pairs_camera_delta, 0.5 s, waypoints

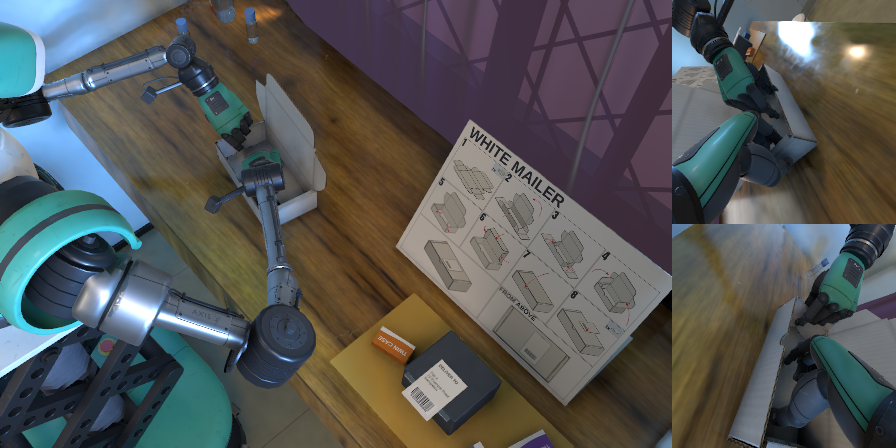R -139 -67 1442, 21 43 88, -40 -78 48, 46, tips 9 4 123, 14 86 125, 6 44 73, -10 40 65, -21 40 58. L -210 -173 1496, 24 40 88, -53 -71 47, 0, tips 14 -39 122, 16 -58 124, 7 -45 61, -10 -43 56, -22 -42 51. Base. Camera 1185, 0 -55 -84

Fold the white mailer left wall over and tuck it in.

R: position x=+3 y=+13 z=+16 rotation rx=+0.0 ry=-1.2 rz=+0.6 grip=-4 thumb thumb_x=+7 thumb_y=+4 thumb_z=+1 index index_x=+1 index_y=+0 index_z=+0 middle middle_x=+0 middle_y=+0 middle_z=+0 ring ring_x=+0 ring_y=+0 ring_z=+0 little little_x=+1 little_y=+0 little_z=-1 | L: position x=+1 y=+10 z=+11 rotation rx=-3.3 ry=-4.6 rz=+3.4 thumb thumb_x=+6 thumb_y=-18 thumb_z=-7 index index_x=+4 index_y=+20 index_z=-9 middle middle_x=+0 middle_y=+0 middle_z=+2 ring ring_x=+0 ring_y=+0 ring_z=+0 little little_x=+0 little_y=+0 little_z=+0 | base forward=+0 left=+0 turn_left=+0.0
